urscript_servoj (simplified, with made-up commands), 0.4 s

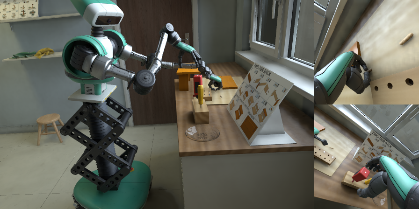R joints 68 2 -46 100 17 -113 54, 526 38 1020, 2 2 -100, 100 -6 2, 73, tips 15 3 124, 21 91 125, 4 91 125, -12 91 122, -27 93 108. L joints 62 23 -33 38 18 -51 13, 710 391 750, -5 25 -97, -99 -16 1, 0, tips 18 -36 106, 19 -55 108, 7 -44 68, -10 -42 60, -21 -40 54. Torso joints 224. Base. Camera 511 -1233 1291, -13 92 -36, 99 11 -9
right: servoj([1.1834, 0.0423, -0.8024, 1.7421, 0.3038, -1.9741, 0.9421])
right: rq_move(62)
right: set_thumb([0.015, 0.003, 0.124])
right: set_index([0.021, 0.091, 0.125])
right: set_middle([0.004, 0.091, 0.125])
right: set_ring([-0.012, 0.091, 0.122])
right: set_little([-0.027, 0.093, 0.108])
left: servoj([1.0871, 0.4042, -0.5828, 0.6597, 0.3097, -0.8895, 0.2256])
left: rq_move(255)
left: set_thumb([0.018, -0.036, 0.106])
left: set_index([0.019, -0.055, 0.108])
left: set_middle([0.007, -0.044, 0.068])
left: set_ring([-0.010, -0.042, 0.060])
left: set_little([-0.021, -0.040, 0.054])
set_torso([0.224])
set_base([0.000, 0.000, 0.0000])

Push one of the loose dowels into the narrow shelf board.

right: servoj([1.1835, 0.0417, -0.8019, 1.7394, 0.3043, -1.9726, 0.9415])
right: set_middle([0.004, 0.090, 0.125])
left: servoj([1.1468, 0.3521, -0.5890, 0.5174, 0.2962, -0.8241, 0.2160])
left: set_thumb([0.018, -0.039, 0.105])
left: set_index([0.019, -0.051, 0.107])
left: set_middle([0.007, -0.044, 0.067])
left: set_ring([-0.011, -0.042, 0.059])
set_base([0.000, 0.000, -0.0001])
